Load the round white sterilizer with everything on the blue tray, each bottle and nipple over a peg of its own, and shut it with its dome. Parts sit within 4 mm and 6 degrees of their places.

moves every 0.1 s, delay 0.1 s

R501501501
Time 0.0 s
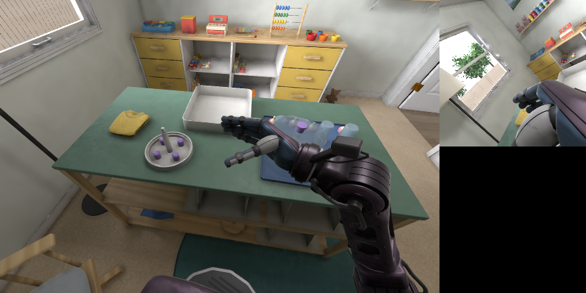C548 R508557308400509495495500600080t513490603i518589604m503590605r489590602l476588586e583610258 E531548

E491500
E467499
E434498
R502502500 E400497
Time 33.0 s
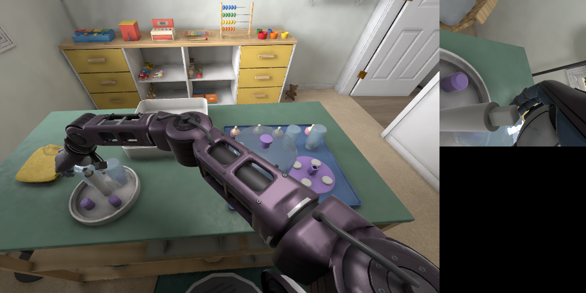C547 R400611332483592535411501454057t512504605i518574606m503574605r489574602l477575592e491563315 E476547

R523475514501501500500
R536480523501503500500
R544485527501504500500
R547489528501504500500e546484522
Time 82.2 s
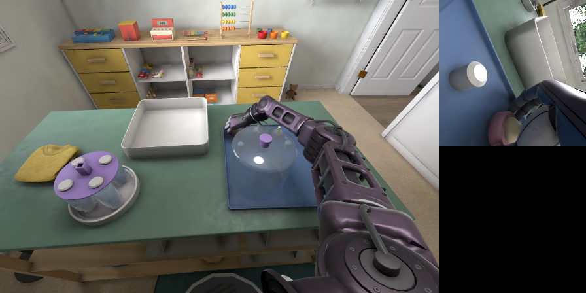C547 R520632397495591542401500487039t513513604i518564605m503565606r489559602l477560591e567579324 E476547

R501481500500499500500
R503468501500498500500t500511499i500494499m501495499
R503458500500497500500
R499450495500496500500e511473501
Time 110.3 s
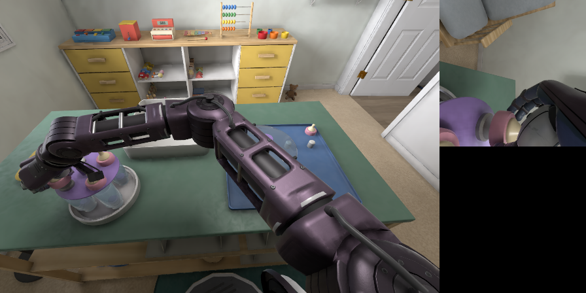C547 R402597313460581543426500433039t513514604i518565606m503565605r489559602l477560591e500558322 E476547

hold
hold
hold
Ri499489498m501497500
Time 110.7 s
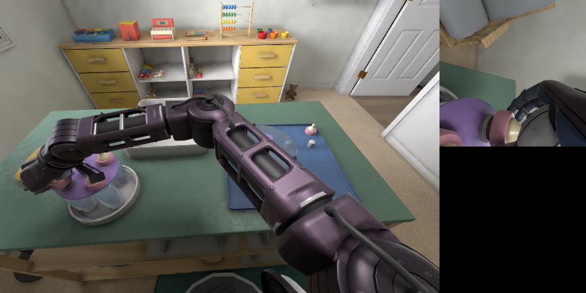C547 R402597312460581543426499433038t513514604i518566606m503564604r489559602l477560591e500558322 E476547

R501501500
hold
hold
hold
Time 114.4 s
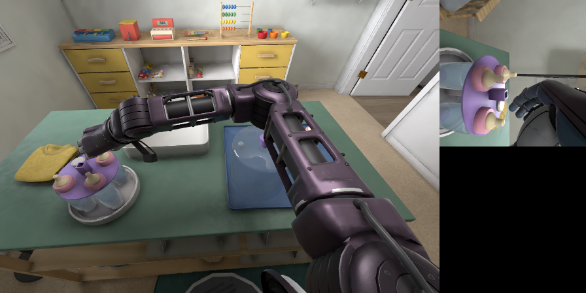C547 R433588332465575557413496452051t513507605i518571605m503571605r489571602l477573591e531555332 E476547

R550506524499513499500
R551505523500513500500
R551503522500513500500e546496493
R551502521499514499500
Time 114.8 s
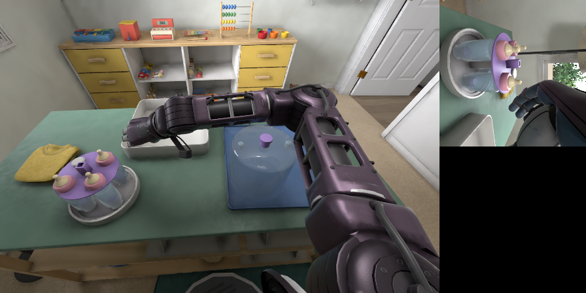C547 R455590342476575562405495468051t513507605i518571605m503571605r489571602l477573591e550558332 E476547

R551500521499514499500
R552499521499514499500
R552498520499514499500
R552498520499515499500
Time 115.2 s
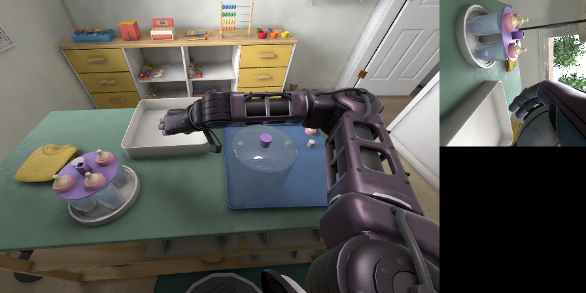C547 R477589352489576564401495488051t513507605i518571605m503571605r489571602l477573591e569557327 E476547

R552497519499515499500
R552497519499515500500
R552496519499515500500
R553497519499515499500e529494475
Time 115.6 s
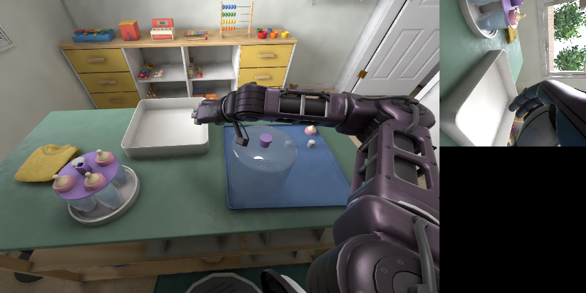C547 R499588361502577564401495509051t513507605i518571605m503571605r489571602l477573591e584557319 E476547

R553497518499515499500e527494475
R552497518499515499500e523496476
R553498518499515499500e521498477
R553499518499514500500
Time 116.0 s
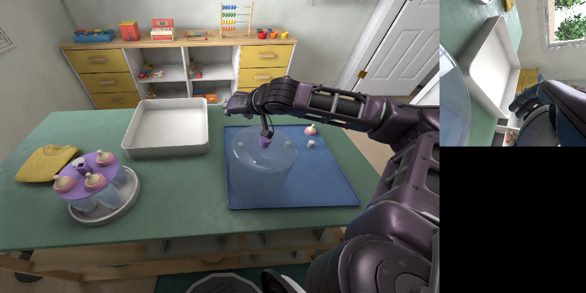C547 R522587369516578560405497530051t513507605i518571605m503571605r489571602l477573591e595556309 E476547

R553501519500514500500
R553503519500515499500
R552505518499514499500
R553507519499514499500
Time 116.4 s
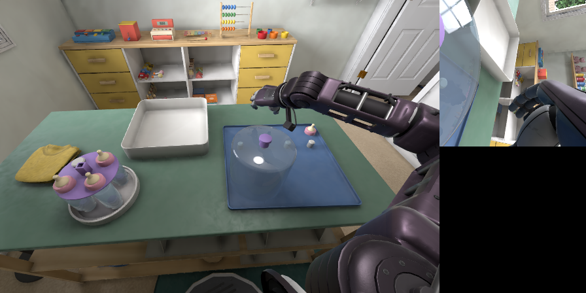C547 R544587377528579555413497549051t513507605i518571605m503571605r489571602l477573591e602556300 E476547

R553509519499514500500
R552512519500513500500
R550516519500512499500
R549520519499512499500
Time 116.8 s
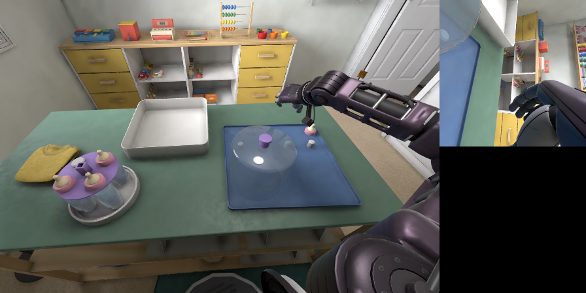C547 R567591385538580547424498564051t513507605i518571605m503571605r489571602l477573591e605556296 E476547

R547523518499512499500
R546527518500511499500
R543531518500510499500
R541534518500510500500
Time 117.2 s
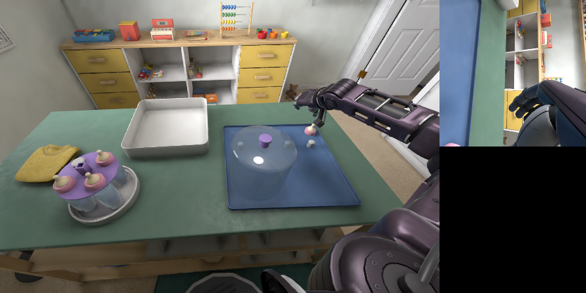C547 R587601393545580539435499576051t513507605i518571605m503571605r489571602l477573591e605557296 E476547

R537537518500509500500
R531537516500508499500
R523533512500505499500e487507516
R514525507500503499500e489503514
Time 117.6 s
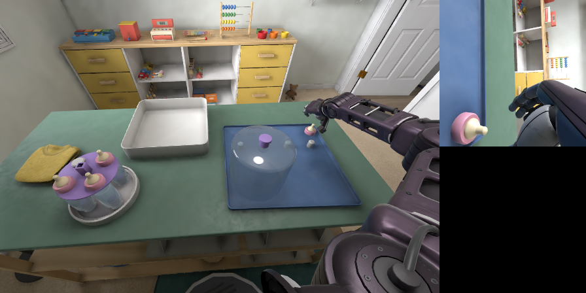C547 R602616400550580533445500584051t513507605i518571605m503571605r489571602l477573591e600561302 E476547

R506513504e493502508
hold
hold
hold
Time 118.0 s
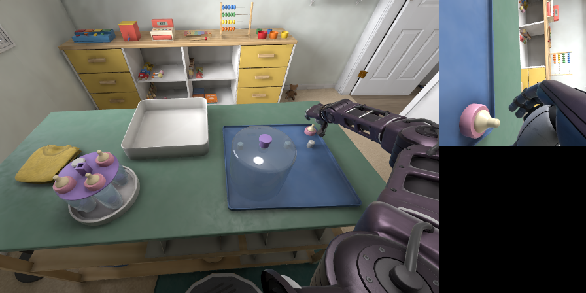C547 R605621402551580532446500584051t513507605i518571605m503571605r489571602l477573591e597563306 E476547

R498501499
R498503499
R498513499
R499524499
R499529499
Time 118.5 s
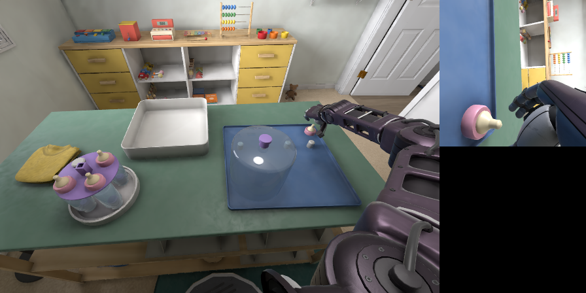C547 R605623402551580532446500584051t513507605i518571605m503571605r489571602l477573591e597564307 E476547

R499526499
R499515499
hold
R499501498
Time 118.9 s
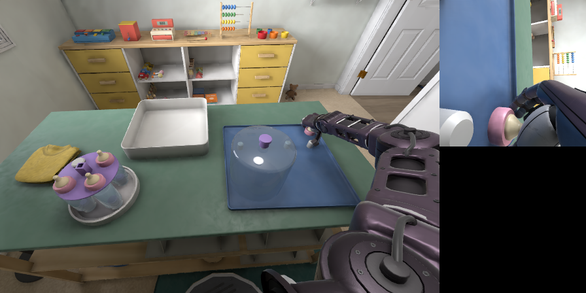C547 R605633402551580532446500584051t513507605i518571605m503571605r489571602l477573591e593568309 E476547

hold
hold
Rt500511500i500489500m500490500r500489500l500489500
Rt500504500i500497500m500499500r500494500l500493500
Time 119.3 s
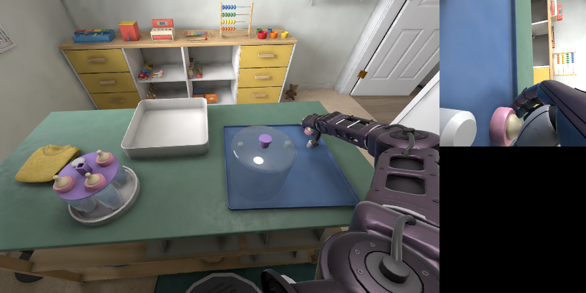C547 R605633402551580532446500584051t513507605i518571605m503571605r489571602l477573591e594568309 E476547

Rt500503500i500496500m500497500l500497500
Rt500499500i499500500m500497500r500496500l500497500
Rt500506499i500496500m501497500l500496500
Rt501512498i500494499m501497499
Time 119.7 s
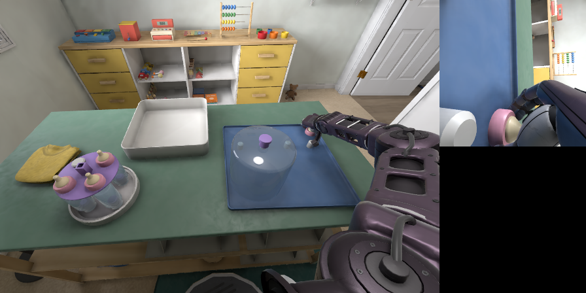C547 R605633401551580532446500584042t513511605i518567605m503566605r489564602l477566592e594568309 E476547

Rt501516497i500492499m500497499
Rt501514498m500496499
R499500499t501514498i499490499m500494499r500498500l500498500
R499499499
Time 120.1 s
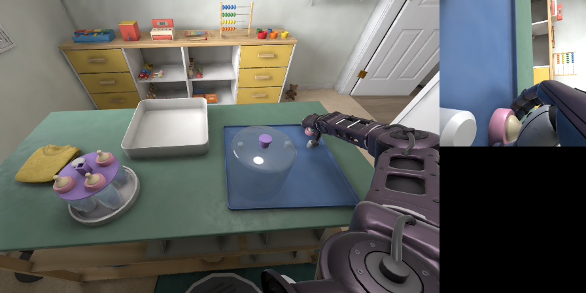C547 R605633401551580532446500584039t513514604i518566605m503565605r489560602l477562592e594568309 E476547

R499496499
R499490499i500490499
R498480498500499500500
R496467498500497500500
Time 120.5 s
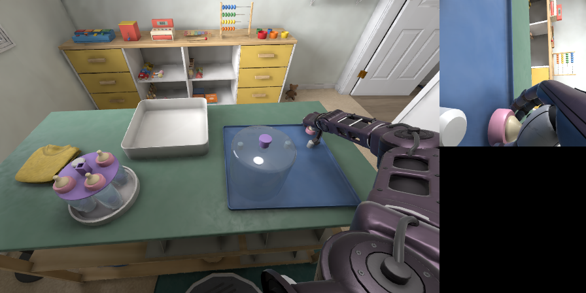C547 R605630401551580532446501584039t513514604i518566605m503565605r489559602l477561592e594567309 E476547

R490457496500495500500
R482451493500494500500
R472453491500493500500
R462459489500492500500
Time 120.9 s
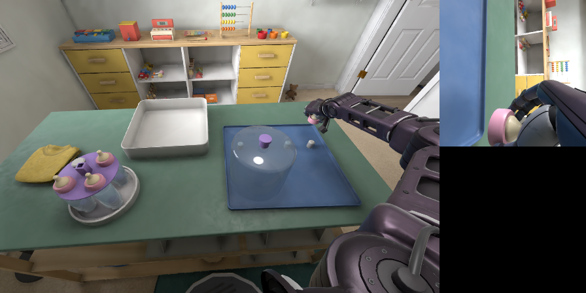C547 R600612400549580536440500580039t513513604i518565605m503564605r489559602l477561592e600561303 E476547

R454469489500491500500
R448478490500490501500
R445485491500490501500
R442490492500490500500
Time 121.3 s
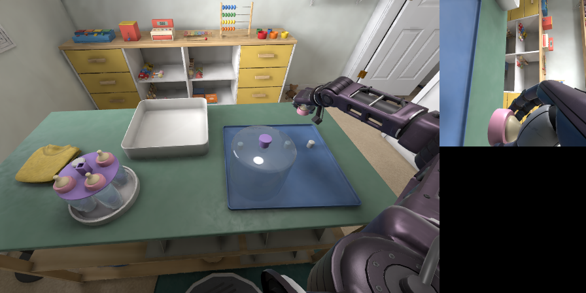C547 R581600396543580542430500572039t513513604i518565605m503564605r489559602l477561592e603558300 E476547

R441493494500490500500
R442495496500489500500
R442497497500489500500
R441498498500488500500
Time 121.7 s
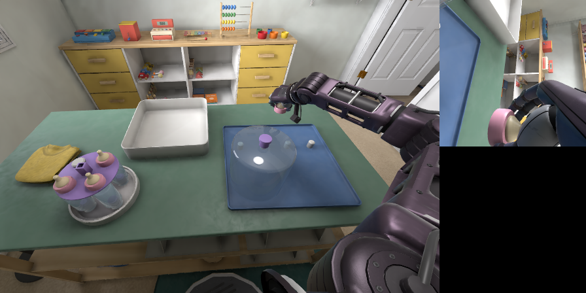C547 R558596394537580548420500561039t513513604i518565605m503564605r489559602l477561592e599558304 E476547

R442497499499488500500
R442497501499488501500
R442495502500488501500e475490524
R443494502501488500500e473488523
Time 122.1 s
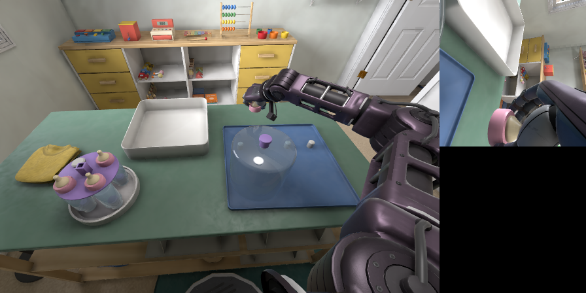C547 R533595394528580553411500546039t513513604i518565605m503564605r489559602l477561592e591559313 E476547

R444492502501488500500
R443493501500487500500
R443491501500487501500
R444490500500488500500e465492517
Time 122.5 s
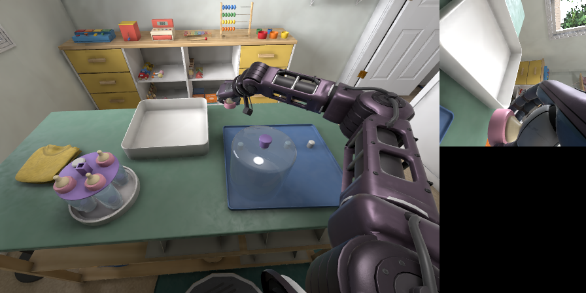C547 R510592395518580557405500530039t513513604i518565605m503564605r489559602l477561592e578556322 E476547

R443489497500487500500e463490516
R444488495501487500500
R445489492501488501500
R445488489500488501500
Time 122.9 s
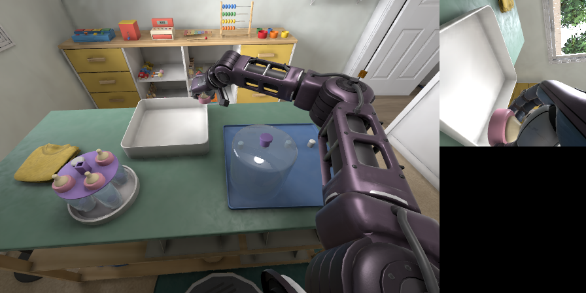C547 R486586394508580560401500512039t513513604i518565605m503564605r489559602l477561592e563553329 E476547

R446490485500488500500
R447491482500488500500
R447492478500488500500e465491503
R449494475501488500500
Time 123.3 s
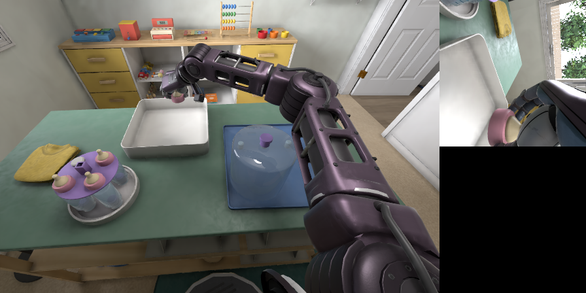C547 R464582388497580560400500495039t513513604i518565605m503564605r489559602l477561592e548552332 E476547

R450495472501488500500
R451497469500488501500
R453500466500489501500
R454502464500489500500
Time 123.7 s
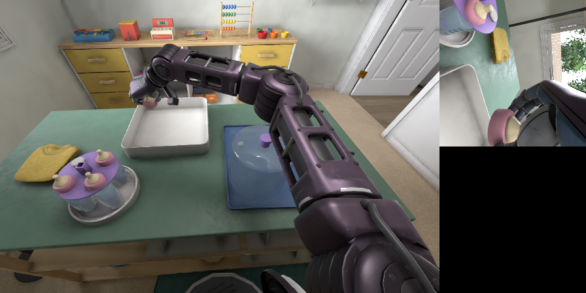C547 R443581376487580558402500478039t513513604i518565605m503564605r489559602l477561592e534551332 E476547

R455504462500489500500e468498495
R457506461500490500500e468498494
R458508460500490501500e469500493
R460511459500490500500e471502491
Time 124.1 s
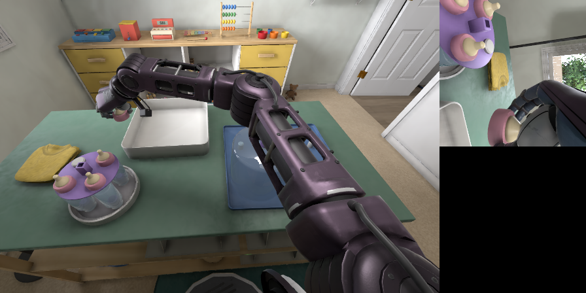C547 R425583361479580556407500464039t513513604i518565605m503564605r489559602l477561592e521551330 E476547

R462513459501491500500e471502490
R462515458501492500500
R464518459500492500500
R467521461499493500500
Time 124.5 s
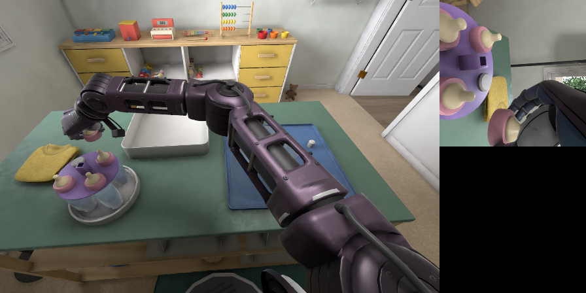C547 R409588344472580553412501452039t513513604i518565605m503564605r489559602l477561592e508553326 E476547

R476517470500495501500
R488509483
hold
hold
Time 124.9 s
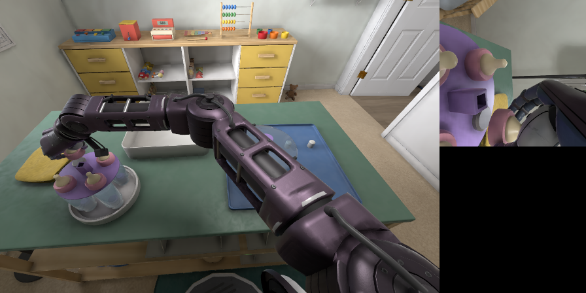C547 R401593334468580551415500447039t513513604i518565605m503564605r489559602l477561592e500557322 E476547

hold
R497509495500499500500
R494516491
R494513492
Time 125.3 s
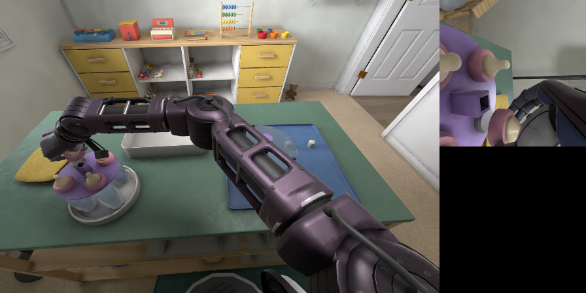C547 R400595333468580551415500447039t513513604i518565605m503564605r489559602l477561592e499558321 E476547

hold
hold
hold
R502504500
R502508501
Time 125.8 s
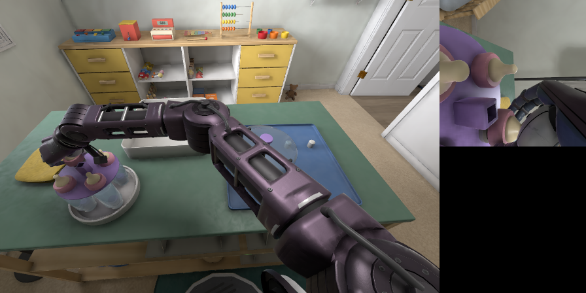C547 R399597332468580551415500447039t513513604i518565605m503564605r489559602l477561592e498560320 E476547

R502511501
R501510500
R500506499
hold
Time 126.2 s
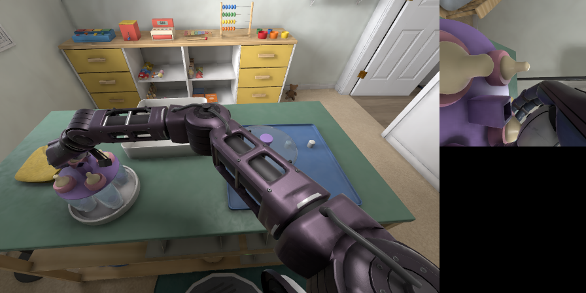C547 R400601332468580551415500447039t513513604i518565605m503564605r489559602l477561592e499562321 E476547

hold
Rt501511499i499492499m500496500
Rt500504500i500497500m500499500
Rt500499500i500501500m500501500r500501500l500501500
Rt500497500i500503500m500503500r500504500l500504500
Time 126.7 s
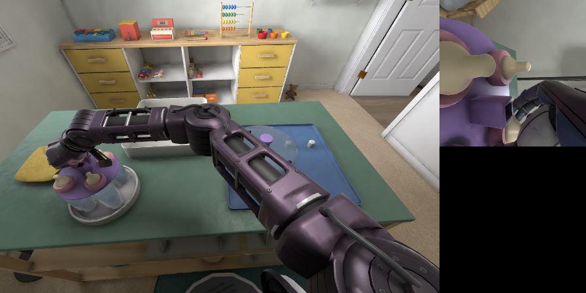C547 R400601332468580551415500447040t513512605i518566606m503565606r489559602l477561592e499562321 E476547

Rt500495500i500505500m500505500r500506500l500506500
Rt500495500i500505500m500505500r500511500l500509500
Rt500497500i500503500r500509500
Rt500499500
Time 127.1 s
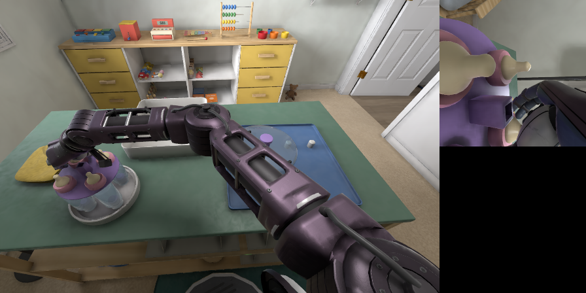C547 R400601332468580551415500447050t513508605i518571606m503570605r489568603l477569592e499562321 E476547

R500499499l500503500
R500489499i500499500
R501477499e501480502
R504467498t500501500
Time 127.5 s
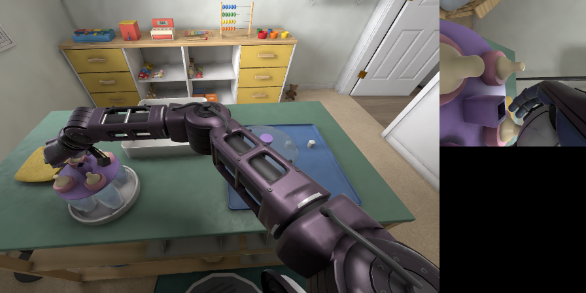C547 R400598332468580551416500447051t513507605i518571606m503571605r489571602l477573592e499561321 E476547

R511464497500501499500
R527471496499503499500
R544481495499505500500
R555490496499505500500
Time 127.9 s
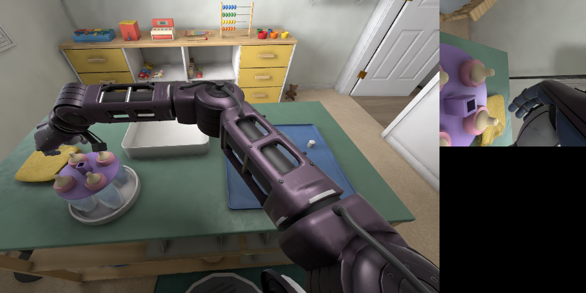C547 R408585332470580551414500449050t513508605i518571606m503571605r489571602l477573592e504552324 E476547

R558496498498505499500
R558498500498506499500e554490512
R558498501498507499500
R558497502498507499500
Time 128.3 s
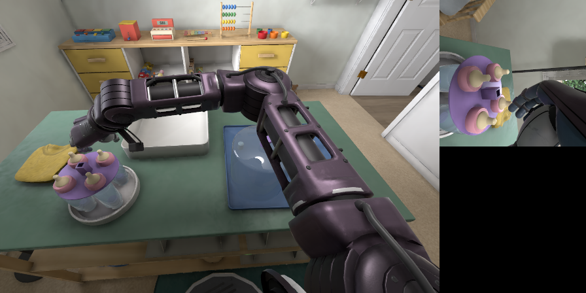C547 R431583331473581552410499456050t513508605i518571606m503571605r489571602l477573592e525549331 E476547

R558497504498507499500
R557496505498507498500
R557496505498508498500
R556495505498508499500e554494488
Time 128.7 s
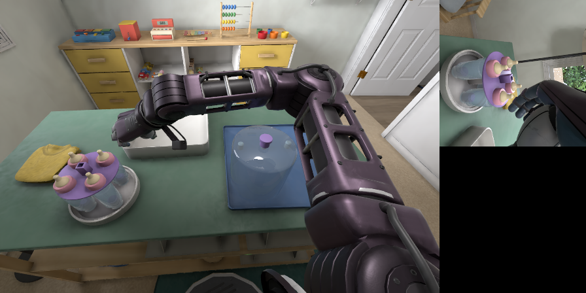C547 R455581334480583553406499465050t513508605i518571606m503571605r489571602l477573592e548548332 E476547

R556496505498507499500e555493483
R557496505498507499500
R558497505498508499500
R558497506498508499500
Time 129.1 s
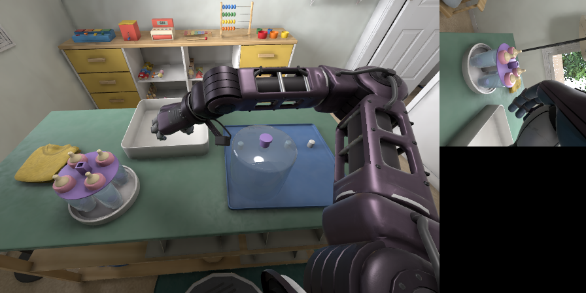C547 R479578336485584553403498476050t513508605i518571606m503571605r489571602l477573592e570547326 E476547

R557498505498507498500
R557499505498507498500
R557501505498507499500
R557503504498506499500
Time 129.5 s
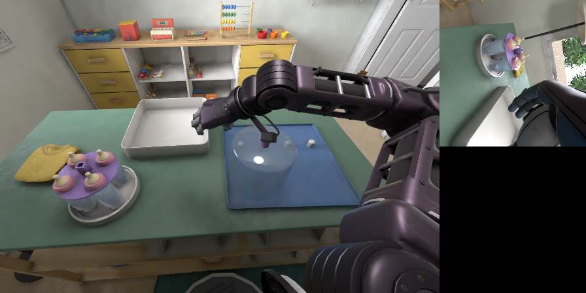C547 R503577339492585552401499486050t513508605i518571606m503571605r489571602l477573592e591549313 E476547

R558504504498506499500
R556506503499505499500
R551509503499505499500
R539511502
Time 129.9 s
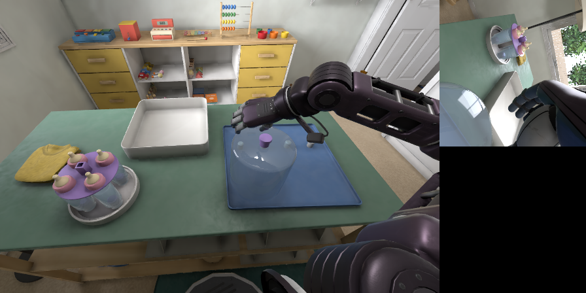C547 R526579341496586551400499493050t513508605i518571606m503571605r489571602l477573592e606554294 E476547

R527511501499502499500
R513508500
hold
hold
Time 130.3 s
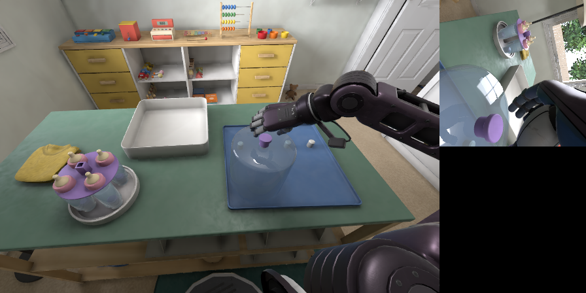C547 R537582341498587550400500496050t513508605i518571606m503571605r489571602l477573592e611556283 E476547

hold
hold
hold
R498501501
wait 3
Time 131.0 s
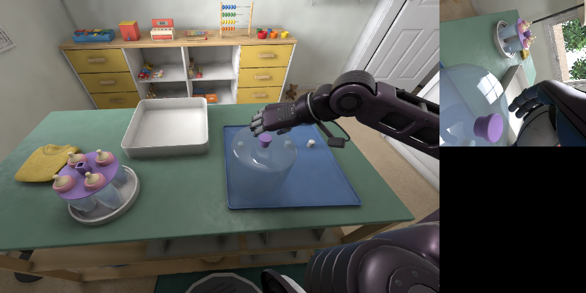C547 R536582342498587550400500496050t513508605i518571606m503571605r489571602l477573592e611556284 E476547

R499510500t500504500i500496500m500496500r500496500l500496500
R498519500i500498500m500498500
R499521499i500497500m500497500
R499518499t500505500i500498500
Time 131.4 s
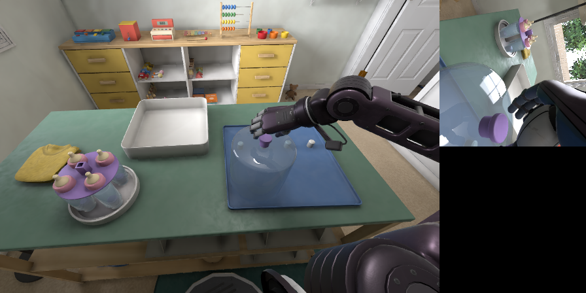C547 R536585342498587550400500496045t513510605i518568606m503569606r489568602l477569592e612556283 E476547

R499511499t500499500i500500499m500499500
Rt500499500i500499500
Rt500499500
R499501500
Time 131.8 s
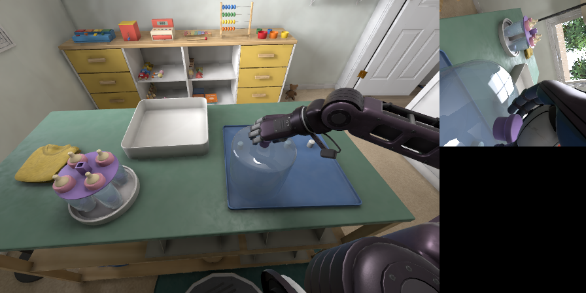C547 R536590342498587550400500496043t513512605i518567605m503567606r489567602l477569592e612556283 E476547

hold
Rt500512500i500488500m500488500r500488500l500489500
hold
Rt500505500i500497500m500494500r500493499l500493500
Rt500505499i500497499m501499499r500495499l500495500
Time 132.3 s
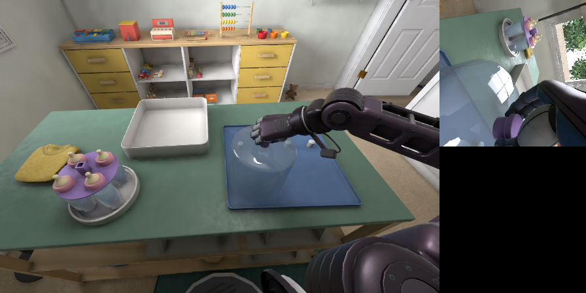C547 R536590342498587550400500496026t513520605i518558606m503559606r489557603l477559592e612556283 E476547

Rt501509497i500495498m501498498l500496500
Rt501512497i500493498
Rm500497499
Ri499492498m500496499r500498500l500498500
hold
Rl500499500
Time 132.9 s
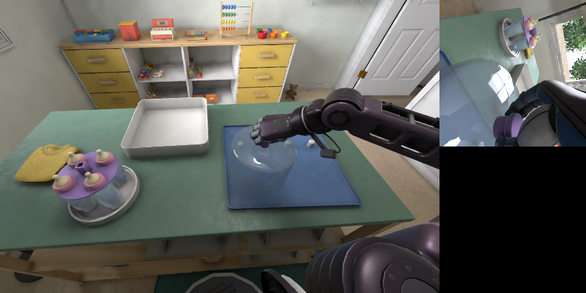C547 R536590342498587550400500496024t513521604i518557605m504559605r489553602l477554592e612556283 E476547

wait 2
R499497499e500499499
R499491499e500493499
R499484500e499487500
R498478500e500484501
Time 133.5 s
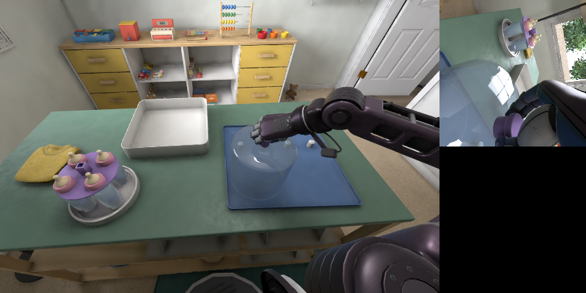C547 R536589341498587550400500496024t513521604i517557605m504559605r489552602l477554592e612556282 E476547

R498480499e500484501
R499483499e500484499
R499485499e500484499
R499485500e500484500
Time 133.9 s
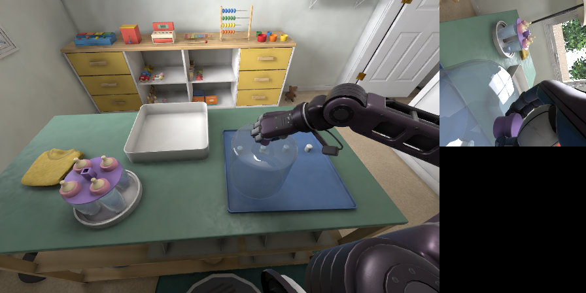C547 R536588342498587550400500496024t513521604i517557605m504559605r489552602l477554592e612557283 E476547

R499484500e500484500
R499485499e500484499
R499484499e500484499
R499484499e500484500
